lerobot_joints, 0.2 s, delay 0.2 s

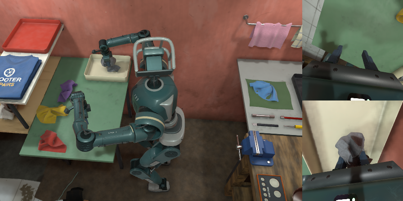R joints 83 78 -92 90 80 -83 -4, 429 -516 872, 0 -15 -99, 30 -94 15, 32. L joints 105 27 -101 100 103 -84 91, 442 77 973, 0 0 -100, 35 -94 0, 61. Torso joints 362. Base. Camera -42 918 2274, 6 -61 -79, -100 -8 -1
{"right_j1.pos": 82.5, "right_j2.pos": 77.7, "right_j3.pos": -91.8, "right_j4.pos": 89.8, "right_j5.pos": 79.7, "right_j6.pos": -82.7, "right_j7.pos": -4.0, "right_grip.pos": 29, "left_j1.pos": 105.5, "left_j2.pos": 27.2, "left_j3.pos": -101.3, "left_j4.pos": 100.3, "left_j5.pos": 102.7, "left_j6.pos": -83.5, "left_j7.pos": 91.3, "left_grip.pos": 55, "t1.pos": 362.4, "forward.pos": 0.0, "left.pos": 0.0, "turn_left.pos": 0.0}

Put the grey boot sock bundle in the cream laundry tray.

{"right_j1.pos": 79.3, "right_j2.pos": 80.0, "right_j3.pos": -92.5, "right_j4.pos": 90.8, "right_j5.pos": 82.0, "right_j6.pos": -78.5, "right_j7.pos": 3.1, "right_grip.pos": 29, "left_j1.pos": 105.5, "left_j2.pos": 27.2, "left_j3.pos": -101.3, "left_j4.pos": 100.3, "left_j5.pos": 102.7, "left_j6.pos": -83.5, "left_j7.pos": 91.3, "left_grip.pos": 55, "t1.pos": 362.4, "forward.pos": -0.2, "left.pos": 0.1, "turn_left.pos": 0.0}
